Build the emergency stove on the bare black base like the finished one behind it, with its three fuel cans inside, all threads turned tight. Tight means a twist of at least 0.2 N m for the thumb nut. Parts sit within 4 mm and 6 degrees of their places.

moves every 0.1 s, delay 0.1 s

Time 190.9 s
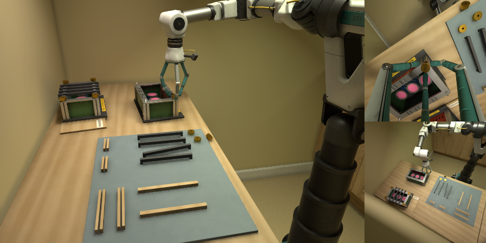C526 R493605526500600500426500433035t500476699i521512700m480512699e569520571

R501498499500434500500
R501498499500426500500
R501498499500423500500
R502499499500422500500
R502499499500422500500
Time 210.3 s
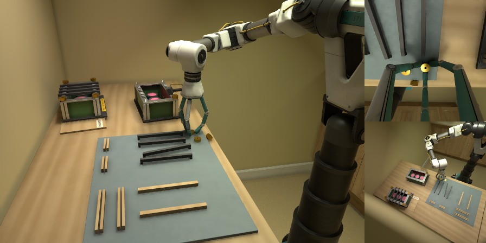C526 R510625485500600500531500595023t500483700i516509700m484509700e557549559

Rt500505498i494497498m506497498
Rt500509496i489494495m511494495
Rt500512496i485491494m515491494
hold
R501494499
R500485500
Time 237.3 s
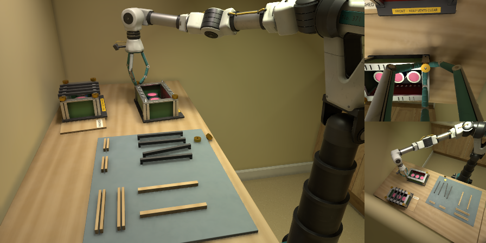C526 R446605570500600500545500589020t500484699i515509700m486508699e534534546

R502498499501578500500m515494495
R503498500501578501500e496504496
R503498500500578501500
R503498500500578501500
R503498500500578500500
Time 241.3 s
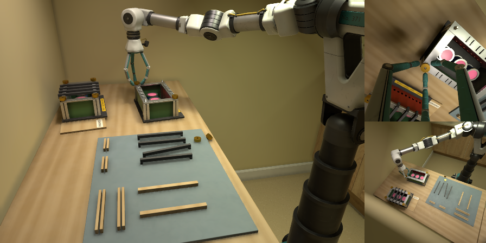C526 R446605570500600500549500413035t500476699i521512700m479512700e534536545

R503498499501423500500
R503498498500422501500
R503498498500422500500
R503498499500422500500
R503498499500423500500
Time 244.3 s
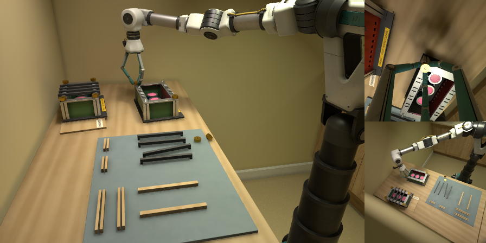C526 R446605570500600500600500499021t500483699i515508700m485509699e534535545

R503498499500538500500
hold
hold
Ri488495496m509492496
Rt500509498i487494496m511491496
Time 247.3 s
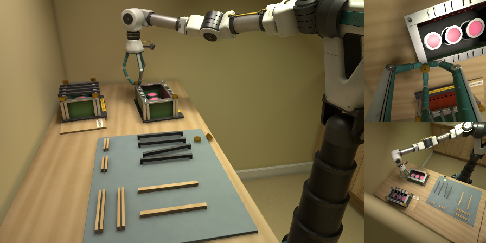C526 R447605570501600500452500412019t500485698i514505699m485509699e534537545

Rt500511497i482496494m513481493
Rt500504499i493500498m505494498
Rt500499500i500501500m500501500
Rt500499500i501502500m499501500
Rt500498500i501502500m498501500
Rt500498500i501502500m497501500
Rt500495500i504505500m495502500
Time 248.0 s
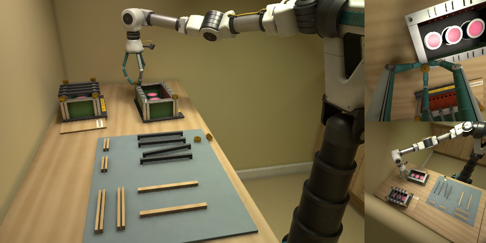C526 R447605570501600500452500412024t500482699i517506699m484511699e534536545

Rt500495500i505506500m496501500
Ri503504500
Ri501502500
R503497499
R504489498
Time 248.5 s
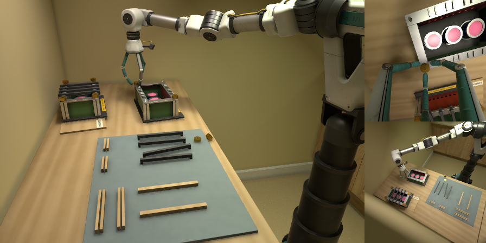C526 R447605570501600500452500412035t500476699i521512699m479512699e534536545

R505479496t500497501i502502500m498501500
R509466490500498500500
R515459480500495500500
R526460466500486501500
R536468452500475501500
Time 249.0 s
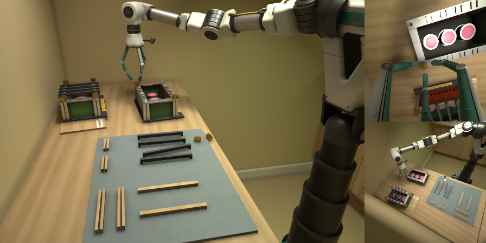C526 R448596567501600500454500411040t500474700i523513699m477513700e536535547

R544480441500460500500
R548491435500448499500e533508524
R549501432499439499500
R549508432499436498500
R549513432499434498500
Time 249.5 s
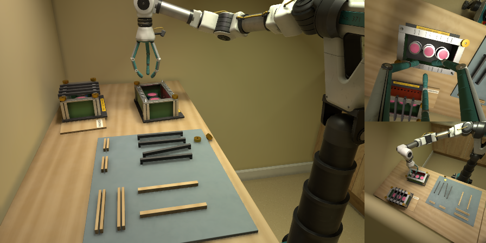C526 R464589545499600502508502400040t500473700i523514699m477513700e551538559

R549517433499434498500
R548519433499434499500
R548520433499434499500
R548519433499434499500
R548519434499434499500
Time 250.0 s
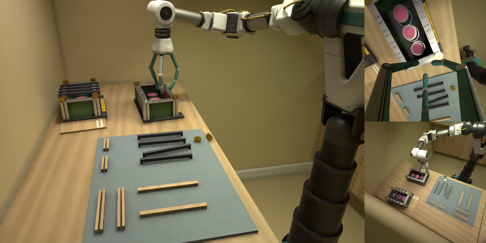C526 R484596518499600502585502448040t500473700i523513699m477513700e558538564

R548519434499435499500
R547519435499436499500
R547519434500441499500
R545519436500449499500
R541521442500463499500
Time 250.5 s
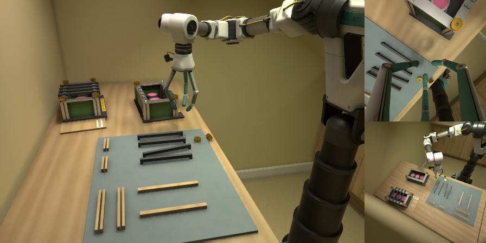C526 R505605488499600501590500544040t500473700i523513699m477513700e554548558

R535524452499476500500
R524523468499488500500
R514521482
R507513492
R503507497
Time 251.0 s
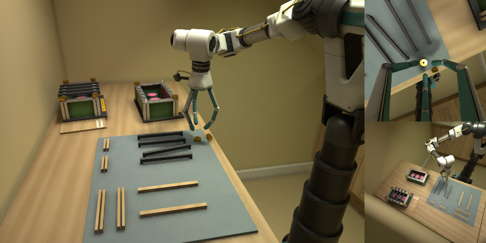C526 R516615472499600500573500568040t500473700i523513699m477513700e551557552

R502502499500500500500
R501500499
hold
hold
hold
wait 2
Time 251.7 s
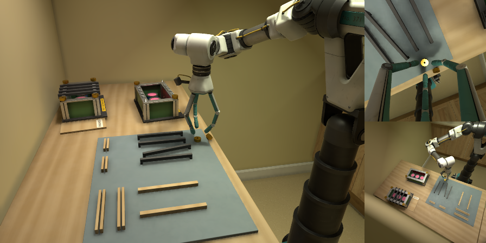C526 R516616472499600500573500568040t500473700i523513699m477513700e551557552

hold
R500499500
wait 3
R500505499500492500500
R498511498500486500500
R498517498500485499500
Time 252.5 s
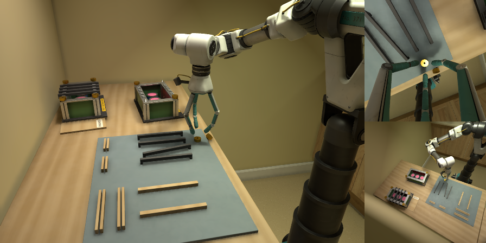C526 R515617472500600500571500571040t500473700i523513699m477513700e551557552

R499519498500489500500t500504500i498499500m502498500
R500518499500494500500t500506500i496497500m504497500
R501516499t500506500
R501510499t500506500i496498500m504498500
Rt500506500i496498500m504498500
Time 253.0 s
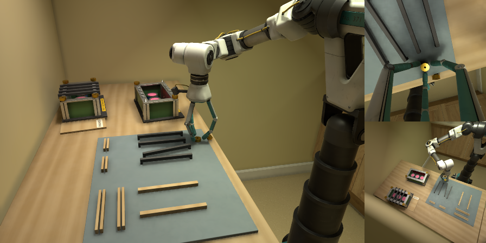C526 R515624471500600500561500579030t500480700i519511699m481511699e552559551

Rt500506500i496498500m504498500
Rt500501500i496498500m504497500
Rt500502500i499500500m501499500
Rt500506498i494496498m506496498
Rt500511496i490494496m511494496
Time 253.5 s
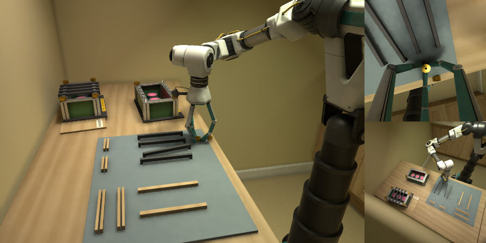C526 R514625471500600500561500579023t500483700i516510700m483509700e552559551

Rt500513495i486491494m515492494
R501493499t500511496e503500502
R501484499t500508498i488492496m512493496
R500468504t500506498i491494497m509495497
R497453511500499500500i490493497
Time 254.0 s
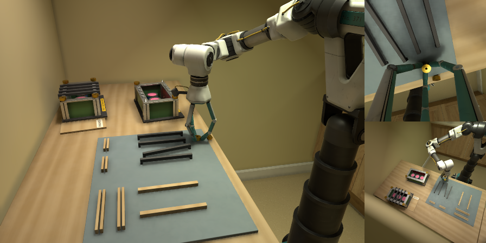C526 R514624471500600500561500579020t500486699i516510699m485509699e552559551

R492444526500494500500
R486445544500487500500
R480452560500478500500t500508498i488493496m511494497
R476462570500469500500t500509497i487493495m512494496
R474471576500463500500t500511497i485492495m514493495
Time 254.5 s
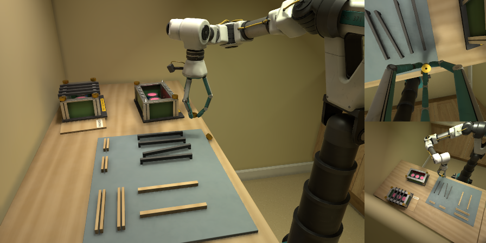C526 R510604484500600500551500586021t500486699i516509699m485509699e555545560

R473480579501460500500
R472485580501459500500t500510497
R472490580501459501500i486491495
R471493581500459501500
R471495582500459501500
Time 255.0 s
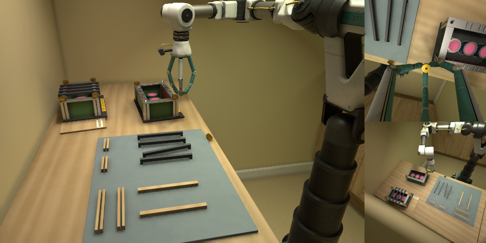C526 R498596517501600500498500600020t500486699i516510699m485509699e569520571

R472496582500459501500
R472496582501458501500
R472496581501460501500
R472496581501463500500
R474499576501469500500
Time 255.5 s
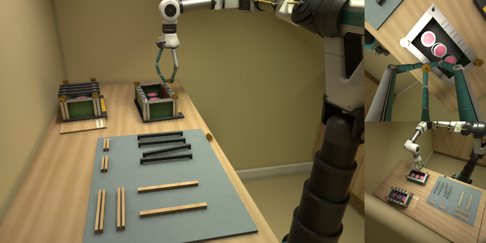C526 R485595555500600499439500579020t500486699i516509699m485509699e572513572

R478504568501478500500
R485510551501487500500
R491515531
R497514515
R500509505t500507498i487493495m512494496
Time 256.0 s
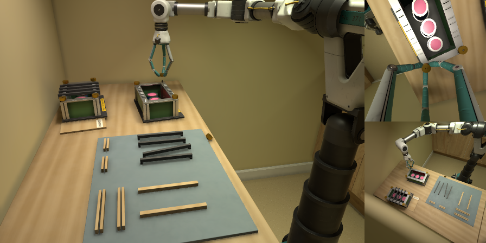C526 R477597578500600499422501562020t500486699i516509699m485509699e567523570

Rt500506499i489494496m510496497
hold
Rt500506498
hold
hold
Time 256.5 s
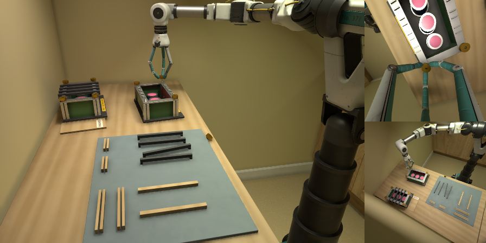C526 R476600580500600500421500562021t500486700i516509699m485509699e566525570

hold
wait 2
R502498498500499500500
hold
hold
R502498499
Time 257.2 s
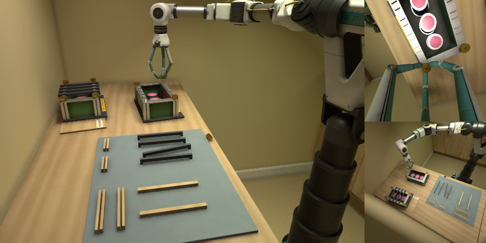C526 R476600579500600500421500561021t500486699i516509699m485509699e566525570

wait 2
R503498499
R504499498
R505501498
R504503498
R503504499
R502505499
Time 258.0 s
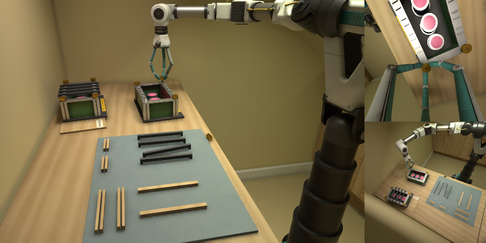C526 R477601579501600500421500561021t500486699i516509699m485509699e567524570

R502505499
R502505499i488495495m509495496
R502503499
R502501499
hold
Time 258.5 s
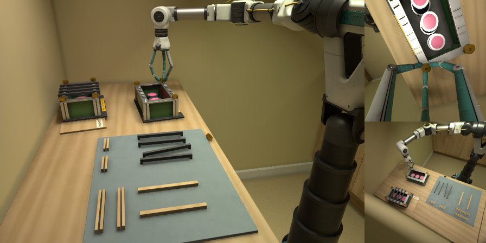C526 R477604579501600500421501561021t500486699i515510699m484509699e567525570

hold
hold
R502498499500524501500
R501498498500548501500
R501498498500566501500
R500498498500572500500
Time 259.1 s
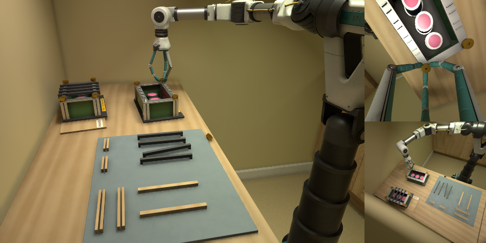C526 R477604579500600500443500582021t500486699i516509699m485509699e567524570

R500498499500574500500
R500498499500574500500
R500498499500575500500
R500498500500575500500
R500498500500575500500
